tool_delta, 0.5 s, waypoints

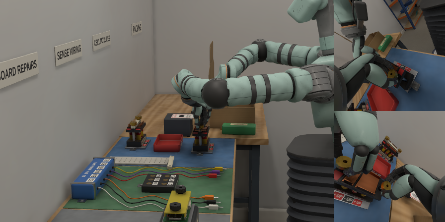R 126 483 2101, 0 100 0, -92 0 38, 21, tips 12 22 104, 20 56 105, 6 55 105. L 112 482 1996, 0 100 1, -48 1 -88, 21, tips 13 -23 104, 20 -57 105, 5 -57 105. Base. Camera 588, 0 21 98, 100 2 0

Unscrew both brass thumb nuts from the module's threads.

R500499500500500484481t502520494i499491498m499492497 L501500500499500484481t502480494i499511497m500510496 B500500500
